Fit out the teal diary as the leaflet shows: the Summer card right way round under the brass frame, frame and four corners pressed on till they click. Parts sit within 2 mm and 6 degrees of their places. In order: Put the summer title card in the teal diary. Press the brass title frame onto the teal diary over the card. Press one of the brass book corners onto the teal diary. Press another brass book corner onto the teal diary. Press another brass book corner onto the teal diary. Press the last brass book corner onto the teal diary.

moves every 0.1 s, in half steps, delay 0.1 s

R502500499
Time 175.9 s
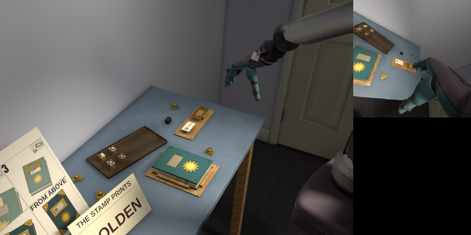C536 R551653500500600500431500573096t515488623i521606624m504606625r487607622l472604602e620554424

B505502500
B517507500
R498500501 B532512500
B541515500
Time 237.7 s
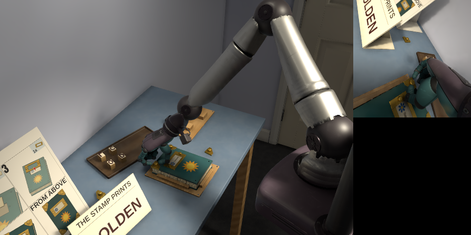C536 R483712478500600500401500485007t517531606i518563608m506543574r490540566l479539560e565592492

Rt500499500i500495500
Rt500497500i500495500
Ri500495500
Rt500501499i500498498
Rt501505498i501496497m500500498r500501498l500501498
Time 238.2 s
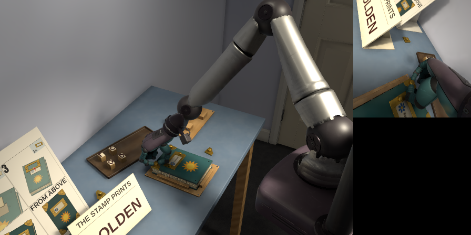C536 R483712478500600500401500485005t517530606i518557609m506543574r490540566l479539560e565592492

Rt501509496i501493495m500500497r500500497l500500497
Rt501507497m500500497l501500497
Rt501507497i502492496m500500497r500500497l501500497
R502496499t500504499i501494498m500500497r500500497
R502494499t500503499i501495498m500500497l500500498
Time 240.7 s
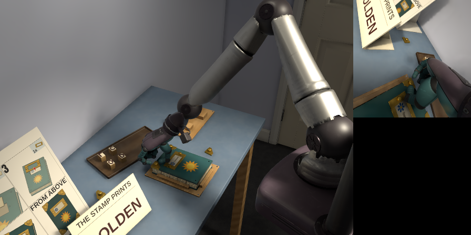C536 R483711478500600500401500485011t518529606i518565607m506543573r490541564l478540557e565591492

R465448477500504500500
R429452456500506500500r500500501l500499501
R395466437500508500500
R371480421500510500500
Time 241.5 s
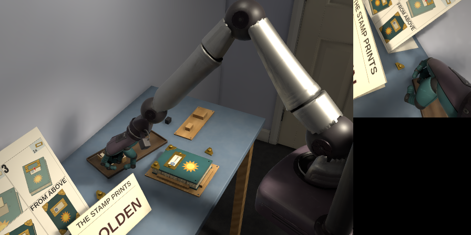C536 R454703461501600500400501494011t518529606i518565607m506543574r490540566l478539559e543586470

R419540451501506502500
R451552469
R477548486
hold
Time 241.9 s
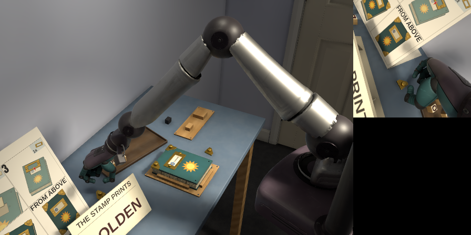C536 R442708454501600500400501496011t518529606i518565607m506543574r490540566l478539559e530592459

R501514497
hold
hold
hold
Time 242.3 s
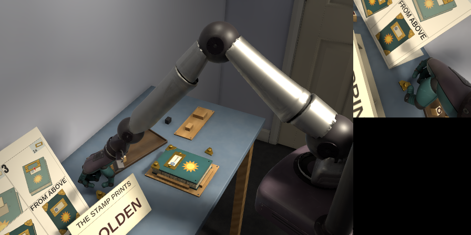C536 R441713453500600500400500497011t518529606i518565607m506543574r490540566l478539559e527595458

R501518502
R499536503
R500546504
R500542504
R503528501
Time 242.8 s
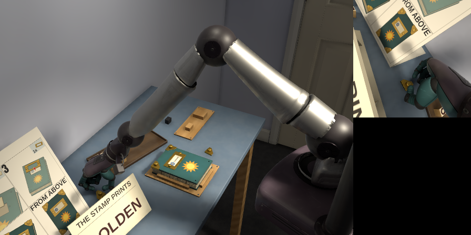C536 R440717453500600500400500497011t518529606i517565607m506543574r490540566l478539559e525598459

R503514501
hold
hold
hold
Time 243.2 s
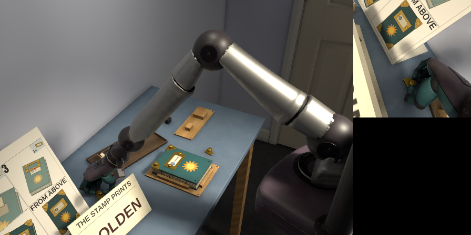C536 R440721453500600500400500497011t518529606i517565607m506543574r490540566l478539559e524600459

hold
Rt500505500i501495500
hold
hold
Ri500495500
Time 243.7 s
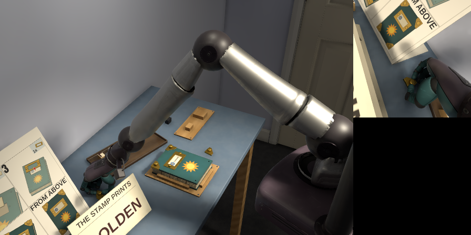C536 R440721453500600500400500497005t518533606i518561608m506543574r490540566l478539559e524601459

Rt500501500i500495500
Rt500498500i499500500
Rt500500499i500499499r500500499
Rt501503497i501497497m500500497r500500497l501501498
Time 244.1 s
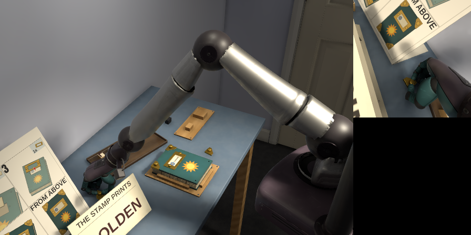C536 R440721453500600500400500497004t518532607i518559608m506543574r490540566l478539559e524600459

Rt500505497i501495497
Rm500500497r500500497l501501497
R502486499t500505499i501494498m500500497r500500497
R502466499m500500497l500500498
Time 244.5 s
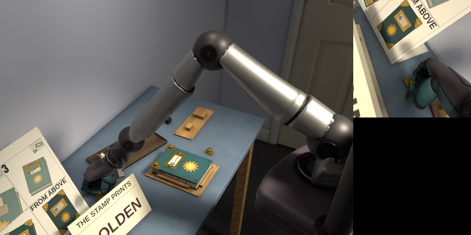C536 R440721453500600500400500497002t518534605i518558607m506543571r490540563l479540557e524601459

R508438502m500500497r500500497l500500498
R523410507t501506497i501493497m500500497l500500498
R552402517499500503500m500500497r500500497l500501498
R593416531
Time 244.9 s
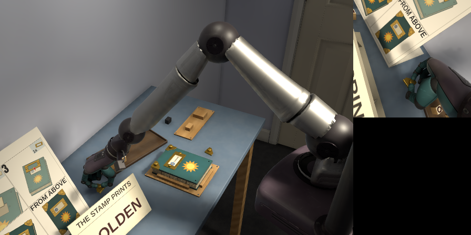C536 R442711454500600500400500497002t518534606i518558608m506544567r491540560l479540554e527595459

R628442542499500505500m500500497r499501498l500501498
R651468549497500507500
R662486552497500507500
R666494552497500507500m500501499r500501499l500501498
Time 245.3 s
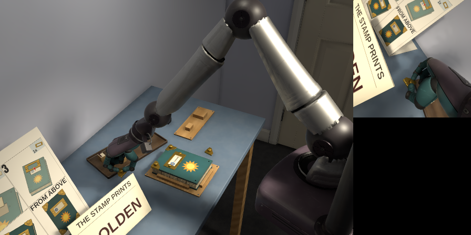C536 R461702461497600499400497497002t518534606i518558608m507544564r490541557l478541552e543583466

R668498551497500507500
R666498552497500507500
R667498553497498507500t500506498m500501499r500501499
R667498553497498507500
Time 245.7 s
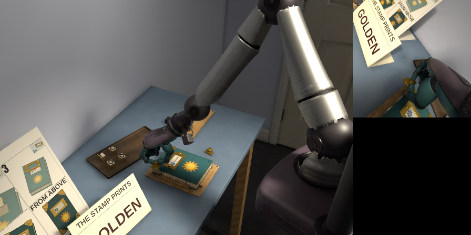C536 R487702469493600498400493498002t518534606i518558608m506544563r490542557l478542551e564580480

R664498551498500508500
R658500550498500508500
R643504545497500507500
R624514540499500505500
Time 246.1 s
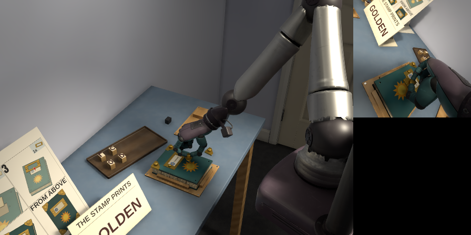C536 R512702478489599497401489497003t517534606i518557608m506545562r490543556l478542551e595584491

R596524531498500504500
R563536520
R534536510
R516526504500500500500
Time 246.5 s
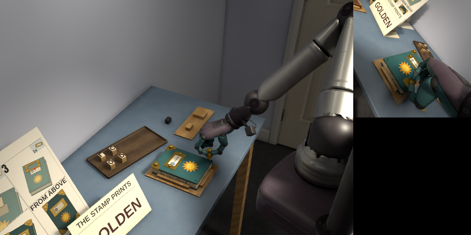C536 R527706483487599496401487497003t517534606i518557608m506545562r490543556l478542551e621595494

hold
hold
hold
hold
R500506500498506504500
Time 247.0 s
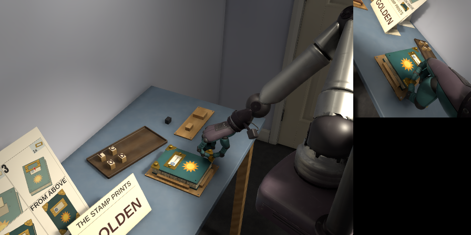C536 R528709483487599496401487497003t517534606i518557608m506545562r490543556l478542551e623598496

R501512502498512508500
R501514502498512508500
R501512502499508505500
R497506499
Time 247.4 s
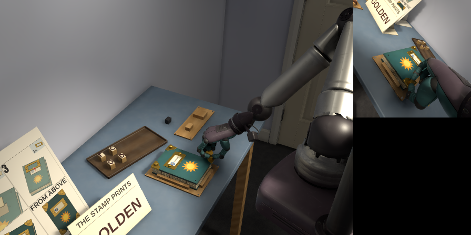C536 R528710483483598496401483502003t517534606i518557608m506545562r490543556l478542551e623599496

R493504497
R492502495502502499500
R492502495502500496500
R495502496502500492500
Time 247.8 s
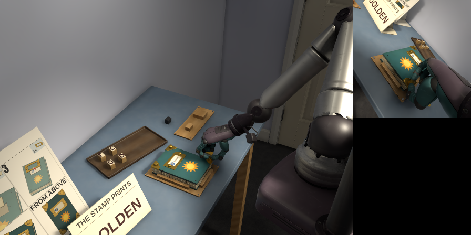C536 R527711483483598496402483503003t517534606i518557608m506545562r490543556l478542551e621600497

R493502497503500486500
R495502496506500483500
R496502498507500480500
R496502498508500481500
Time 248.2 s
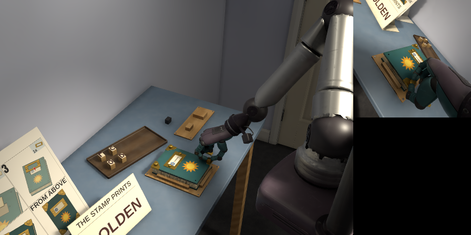C536 R527712483489599497401489503003t517534606i518557608m506545562r490543556l478542551e612593496

R497502499506500483500
hold
hold
hold
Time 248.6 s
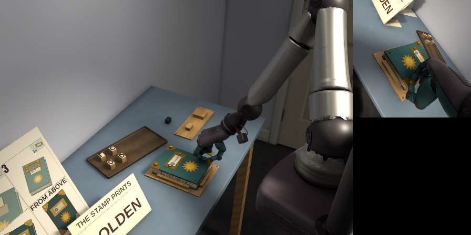C536 R526712483498600500400498503003t517533607i518557608m506545562r490543556l478542551e600586493

hold
hold
R499506498
R499512498
R499518498
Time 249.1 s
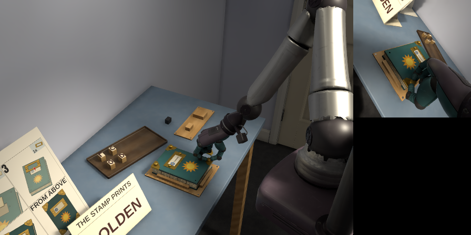C536 R526712483499600501400499503003t517533607i518557608m506545562r490543556l478542551e598585492

R499520498
R499520498
R499518498
R499510498
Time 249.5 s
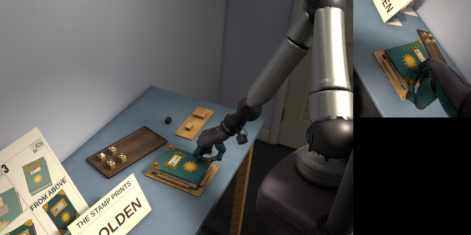C536 R527713483499600501400499503003t517533606i519557607m506545562r490543556l478542551e598585493

R502502499
R502496499
R502492499
R502490499
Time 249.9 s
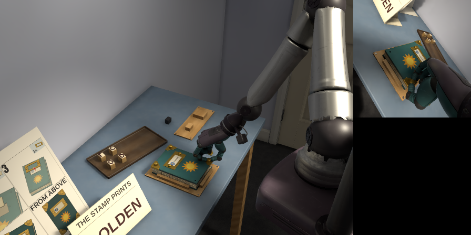C536 R527713483499600500400499503003t517533606i518557607m506545562r490543556l478542551e598585493

R502488499
hold
hold
hold
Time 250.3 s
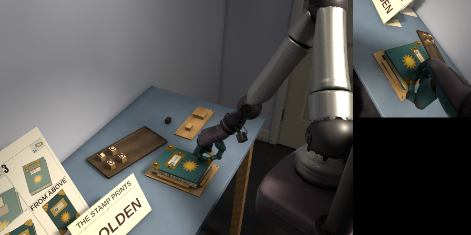C536 R527712483499600501400499503003t517534607i518557608m506545562r490543556l478542551e599585492

hold
R502502499t501505497i501495497
R502504499t500502499i500498499
Rt500499500i500501500
R503494501t500497500i500503500
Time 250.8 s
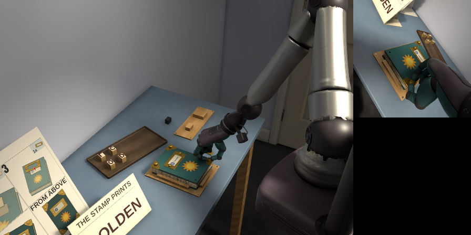C536 R527712483499600500400499503003t517533607i518557608m506545562r490543556l478542551e599585492

R501470506500502500500t500495500i499505500
R504448519500504500500t500493500i499508499m500499505r500500503l500498503
R508444556500510500500t500498500i499505500m500498507r500499504l500499503
R514458594500514500500m500499508r500498507l501498506
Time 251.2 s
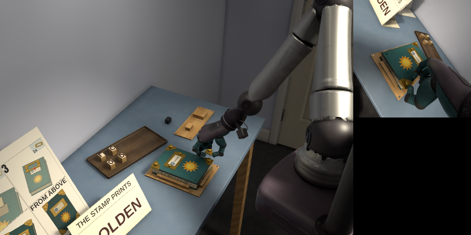C536 R527707485499600500400499504012t517527607i518564608m506544565r490542557l478541552e602583490

R516490612499518498500m500500507r500499504l500499503
R514520608499516498500m500500505r500500504l501498504
R511544577499512498500i500500499r500500502l501499503
R506554545r500500502
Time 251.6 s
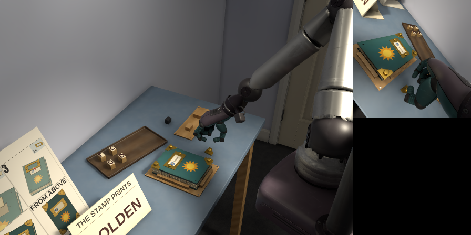C536 R529706501500600500401500513011t517528607i517565608m506544573r490541563l478539557e612586491

R504544519r500500502l500500502
Rr500500502
Rr500499501
Rr500499501
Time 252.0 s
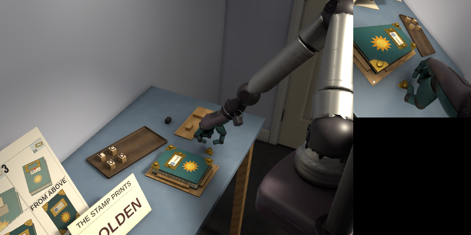C536 R529713505500600500401500515011t517529607i517565607m506543574r490541566l479539559e612592496

hold
hold
R501518497
R501536497
R499546498
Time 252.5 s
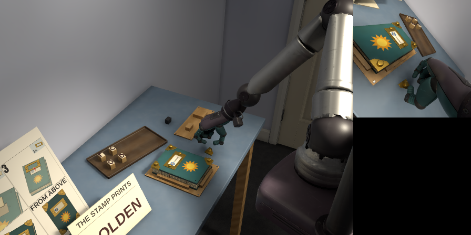C536 R529713505500600500401500515011t517529607i517565607m506543574r490540566l479539559e611592496

R499542498
R501528497
hold
hold
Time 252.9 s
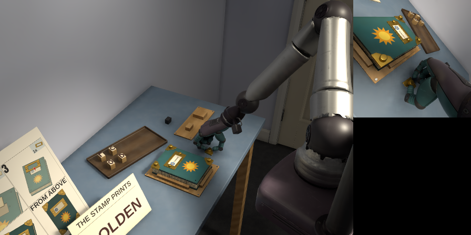C536 R529720505500600500401500515011t517529607i517565607m506543574r490540566l479539559e608596499

hold
hold
Rt500505499i500495500
hold
hold
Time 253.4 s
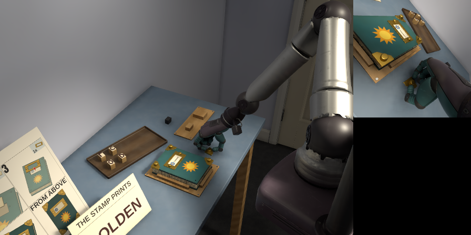C536 R529721505500600500401500515008t517531606i518563608m506543574r490540566l479539559e607597500

Rt500502500i501495500
Ri501495500
Rt500501500i500498500
Rt500499499i500499499
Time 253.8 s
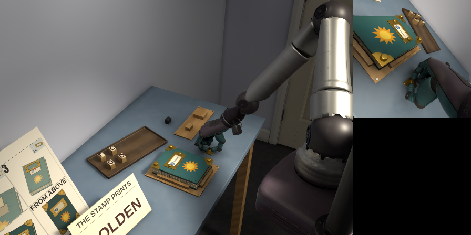C536 R529721505500600500401500515003t517533606i519558608m506543574r490540566l479539559e607597500

Rt500502498i500498498m500500498r500500498l500501498
Rt501504497i501495497m500500497r500500497l501500497
Rm500500497l501501497
R499496498t501505499i501494498m500500497r500500497l501501497
